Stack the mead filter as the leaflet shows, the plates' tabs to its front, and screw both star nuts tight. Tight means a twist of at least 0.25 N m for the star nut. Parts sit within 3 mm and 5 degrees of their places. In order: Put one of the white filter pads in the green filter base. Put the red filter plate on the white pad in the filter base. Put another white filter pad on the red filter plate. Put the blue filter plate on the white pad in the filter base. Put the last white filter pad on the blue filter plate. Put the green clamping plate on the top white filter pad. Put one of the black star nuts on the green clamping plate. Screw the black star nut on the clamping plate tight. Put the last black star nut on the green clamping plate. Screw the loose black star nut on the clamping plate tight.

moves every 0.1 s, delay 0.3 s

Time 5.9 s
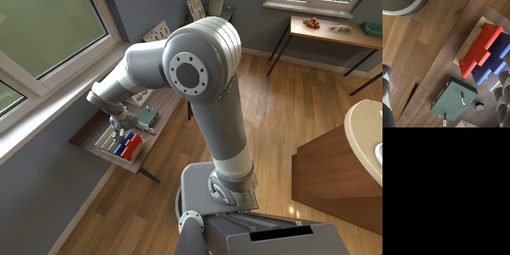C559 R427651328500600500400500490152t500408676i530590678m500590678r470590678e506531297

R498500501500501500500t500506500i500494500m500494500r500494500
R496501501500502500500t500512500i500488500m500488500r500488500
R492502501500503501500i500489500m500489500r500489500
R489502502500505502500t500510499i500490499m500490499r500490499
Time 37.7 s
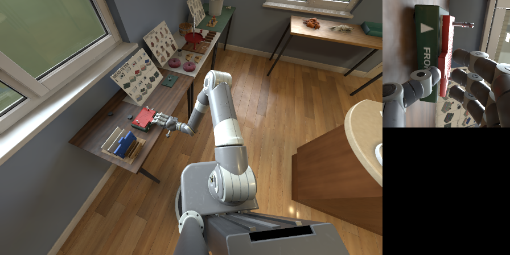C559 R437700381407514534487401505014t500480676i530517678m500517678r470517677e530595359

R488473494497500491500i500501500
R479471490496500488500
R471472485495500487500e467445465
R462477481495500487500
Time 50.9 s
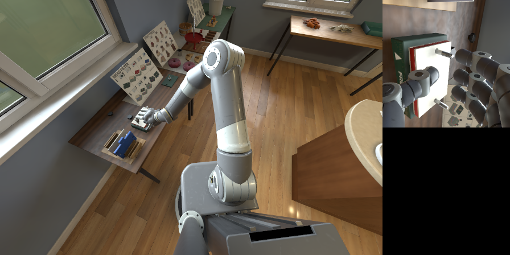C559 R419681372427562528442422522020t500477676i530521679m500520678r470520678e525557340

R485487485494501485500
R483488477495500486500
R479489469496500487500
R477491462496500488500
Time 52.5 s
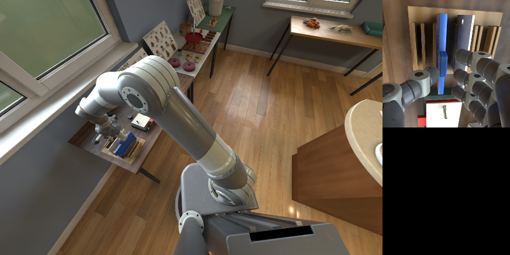C559 R393671332488599504407487536020t500477676i530521679m500520678r470520678e479549302

R500504500
R500509500
R500515500
R500519500
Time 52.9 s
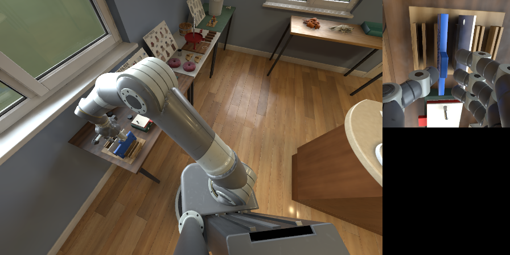C559 R393672333489599504407488536020t500477676i530521679m500520678r470520678e479550302

R500516500
R500511500
R500505500
hold
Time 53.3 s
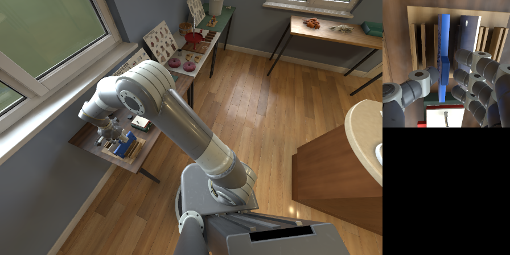C559 R392678332489599504407488536020t500477676i530521679m500520678r470520678e477552303

hold
hold
hold
Rt500506500i500494500m500495500r500496500
hold
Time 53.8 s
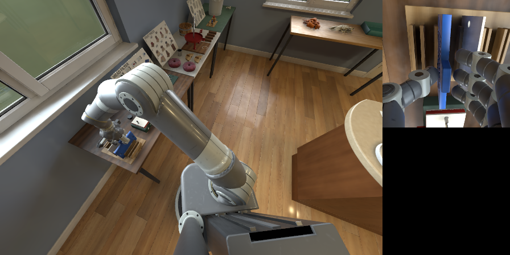C559 R392681332489599504407488536020t500477676i530521679m500520678r470520678e476554304

Ri500494500m500495500r500496501
Rt500506500i500494499m500495500r500495500
Rt500506500i500494500m500495500r500495500
Rt500501500i500494500m500499500r500494500
Ri500495500m500500499r500495500
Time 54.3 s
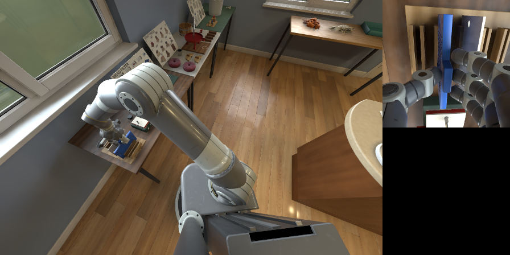C559 R392681332489599504407488536011t500482676i530515679m500516678r470517678e476554304

Rt500499499i500496500r500495500
Rt500508497i500497499m500495498r500498499
Rt500518493i500493497m500489497r500494497
Rt500522490i500491495m500487496r500492496
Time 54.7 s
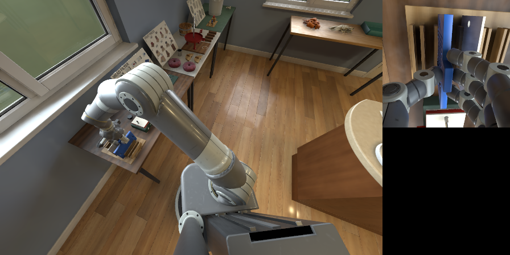C559 R392681332489599504407488536010t500483677i530509678m500516679r470510678e476554304

Rm500486495
R500496500t500518492m500483494r500496498
R500491501m500482493
R500481501t500519491i500498500m500480493r500499500
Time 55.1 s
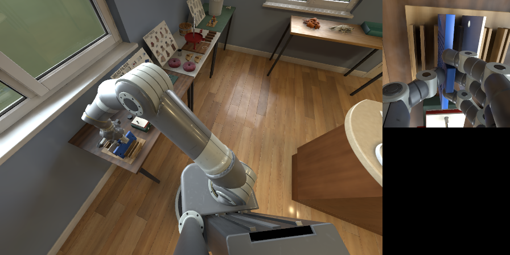C559 R393681332489599504407488536006t500488675i530501675m500517679r470505676e476554304

R501470501t500521489i500497499m500478491r500498499
R502464501501500502500t500523487i500496498m500476490r500497499
R503462503502500505500
R505465506503500508500m500473489r500497499
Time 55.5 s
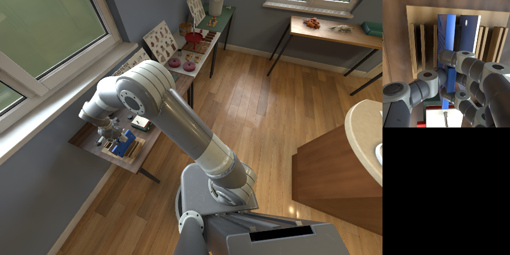C559 R393675333489599505407488536006t500489675i530498674m500518679r470503675e477552303

R507472509504500511500r500498500
R508478511505500514500
R509482513506500516500i500499500m500471488r500500501
R510484513506500516500
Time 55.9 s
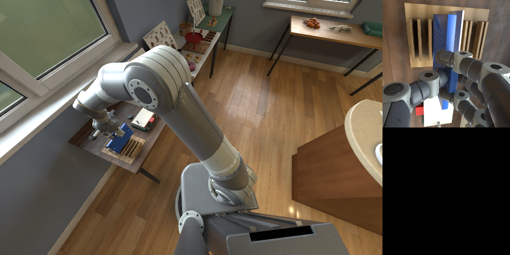C559 R394660335479597508409477535005t500491674i530495672m500520680r470501674e486543300

R510485514506500517500
R511489515506500516500
R513496517506500515500
R513501518505501514500
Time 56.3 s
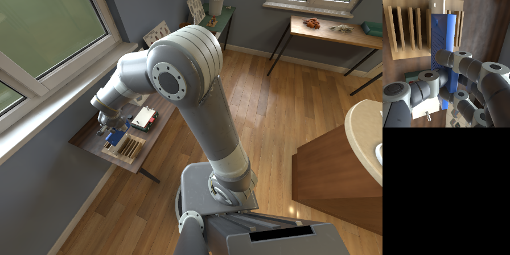C559 R397652341457589517417453532005t500491674i530494672m500520680r470501675e500534297

R515506520505501513500t500521489m500470486
R517510520505500513500
R518513522505499514500e521513537
R520516527506500515500e520519543
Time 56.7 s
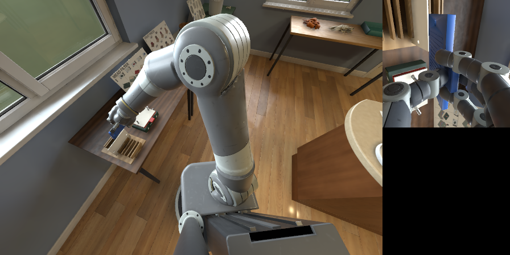C559 R402650349439575525430434528005t500492674i530494672m500520680r470501675e510531301

R523519529506500517500e522528550
R524520531507500518500t500520490m500468486e525536554
R524520531507500518500e528544555
R524520531507500518500e531551553
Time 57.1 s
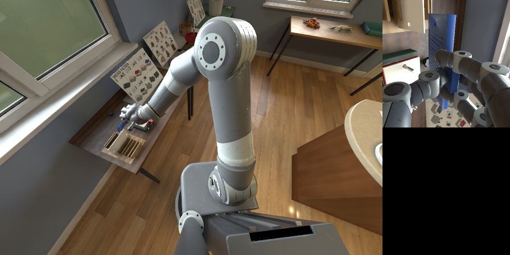C559 R410657360425558531446419521005t500492674i530494672m500520680r470501675e519537316

R523521530507500518500
R522522528507500518500t500519490m500467485r500501500
R519524525507500517500e525565537
R514526519508500517500e510564530
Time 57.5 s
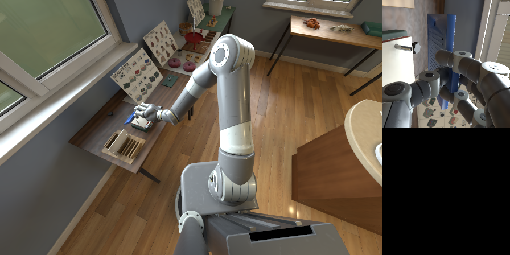C559 R421665374412533535469406512005t500492674i530494672m500521680r470501675e531555339

R509527512507500517500e500563524
R504527505506500515500e500561518
R502522501505500512500e504553512
R501515500503500508500m500466484r500501501e505539507
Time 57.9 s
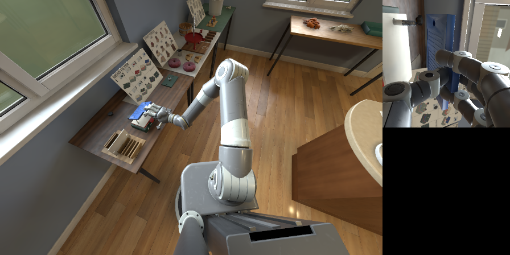C559 R428676384407506537495400502005t500492674i530494672m500521680r470502675e540582356

R501508500502501505500
R500503500
hold
hold
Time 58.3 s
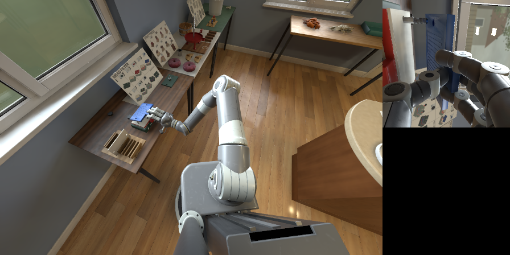C559 R429684385408489537510401496005t500492674i530494672m500521680r470502676e541604361

hold
R499502500502500504500
R498505499503499507500t500518491m500465483
R498506499503499508500
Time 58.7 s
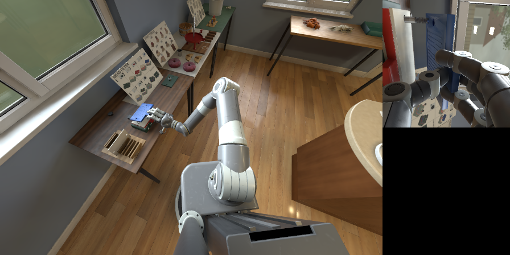C559 R429684385408488537511401496005t500492674i530494672m500521680r470502676e542607362

R498505500503500507500
R499505499502500504500
R500506499
R501507500500500501500
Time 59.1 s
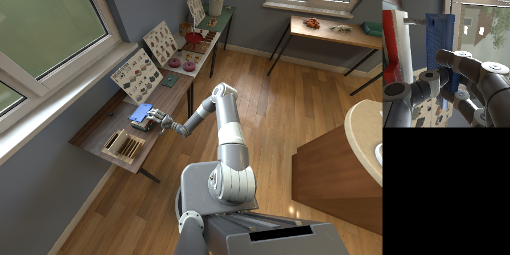C559 R428686384409478536520402492005t500492674i530494672m500521680r470502676e542615362

R501508500500500500500
R500507500499500497500m500465482r500502501
R500505500497500494500
R500502500495500489500
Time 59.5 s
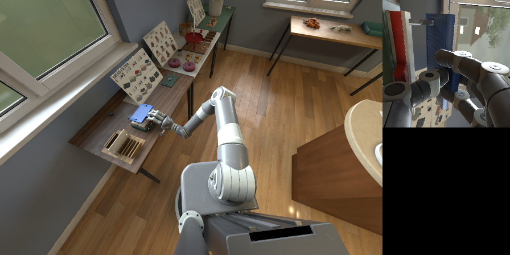C559 R428689384410476536522403491005t500492674i530494672m500520680r470502676e542621362

R500500500494500486500
R500499500495500487500
R500499500496500489500
hold
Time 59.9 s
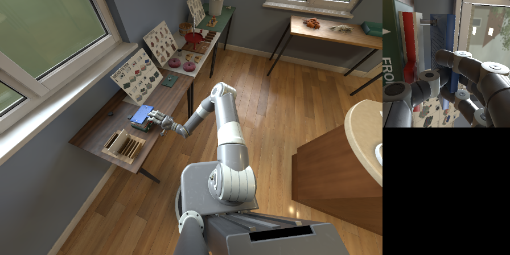C559 R428691384408490537510401496005t500492674i530494672m500520680r470503676e540614362

R499500500499500498500
hold
hold
Rt500510495m500482493
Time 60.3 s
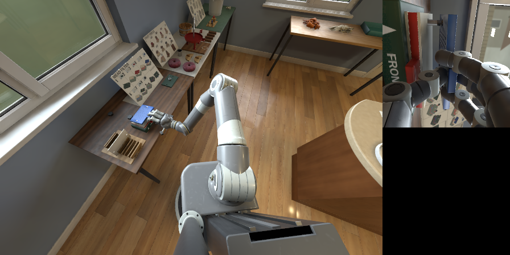C559 R428691384407503537497400501005t500491675i530494672m500519679r470503677e538602361

Rt500501500m500499500r500501500
Rt500499500i500502500m500501500r500502500
Rt500497500i500503500m500502500r500503500
Rt500496499i500505500m500503499r500505500
Rt500492500i500514503m500505499r500512501
Rt500492500i500516504m500504499r500515501
Rt500494501i500516505m500500499r500515502
